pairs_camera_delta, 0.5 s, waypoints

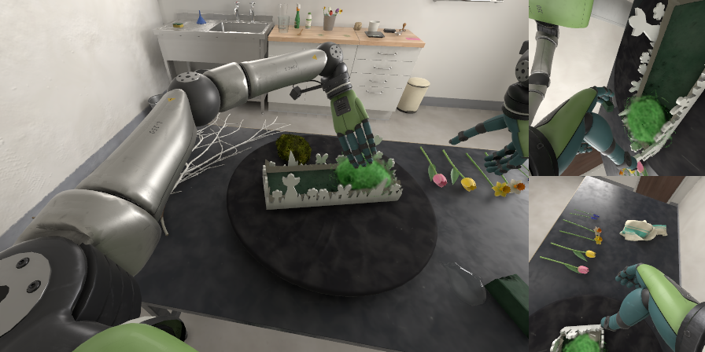R 481 -59 527, -23 37 90, 88 47 3, 78, tips 15 0 125, 21 93 126, 4 93 125, -13 94 122, -27 95 107. L 240 -82 602, 61 55 58, 14 -79 60, 96, tips 15 23 118, 21 -117 118, 4 -118 119, -12 -118 115, -28 -115 94. Camera 556, 0 -72 -69

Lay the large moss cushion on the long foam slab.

R: position x=+0 y=+0 z=+0 grip=-1 thumb thumb_x=+0 thumb_y=+0 thumb_z=+0 index index_x=+0 index_y=+0 index_z=+1 middle middle_x=+0 middle_y=-1 middle_z=+0 ring ring_x=+0 ring_y=+0 ring_z=+0 little little_x=-1 little_y=+0 little_z=+0 | L: position x=-30 y=-22 z=+29 rotation rx=+9.5 ry=+1.0 rz=+18.9 thumb thumb_x=+0 thumb_y=+5 thumb_z=-4 index index_x=+0 index_y=-3 index_z=-3 middle middle_x=+0 middle_y=-3 middle_z=-3 ring ring_x=+0 ring_y=-3 ring_z=-2 little little_x=+0 little_y=-3 little_z=-3
